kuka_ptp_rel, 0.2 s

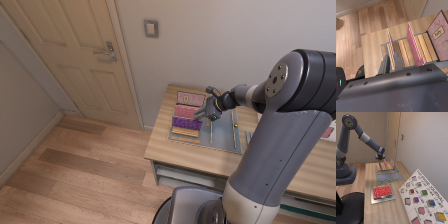R joints 2 33 97 48 61 -122, 476 128 175, 1 64 -76, 100 2 4, 15. Torso joints 511. Base. Camera 16 171 731, 62 14 -77, 22 -97 0

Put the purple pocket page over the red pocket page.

PTP_REL {A1 0.17, A2 2.09, A3 0.11, A4 0.87, A5 -1.38, A6 -1.98}
